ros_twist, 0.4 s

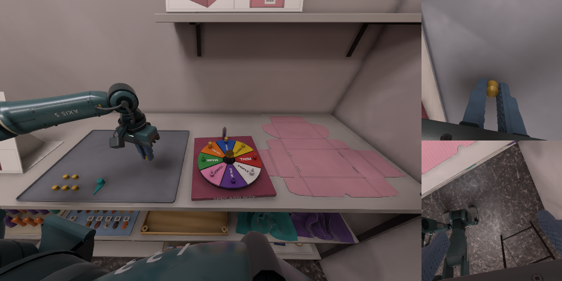R 353 -398 1052, 0 0 -100, 0 -100 0, 110. L 378 327 945, 0 0 -100, 4 100 0, 14. Base. Head 16 40. Camera 111 23 1299, 74 21 -64, 27 -96 0

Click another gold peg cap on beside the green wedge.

right_twist: {linear: {x: 0.000, y: 0.000, z: 0.000}, angular: {x: 0.00, y: 0.00, z: 0.00}}
right_gripper: {position: 0.110}
left_twist: {linear: {x: 0.097, y: -0.236, z: 0.009}, angular: {x: 0.00, y: 0.01, z: 0.45}}
left_gripper: {position: 0.000}
cmd_vel: {linear: {x: 0.000, y: 0.000}, angular: {z: 0.000}}
head: {pan: 0.00, tilt: 0.00}
